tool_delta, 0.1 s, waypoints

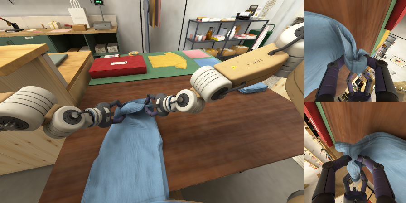R -29 356 337, -60 62 51, 13 70 -70, 2, tips 0 -13 144, 0 6 142. L -134 363 314, 37 62 69, -13 -70 70, 0, tips 0 11 144, 0 -5 142. Base. Camera 1248, 0 69 72, 100 0 0

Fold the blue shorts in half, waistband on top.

R500500500499500501498t500528484i500468478 L499502500500500500501t500475485i500533476 B500500500
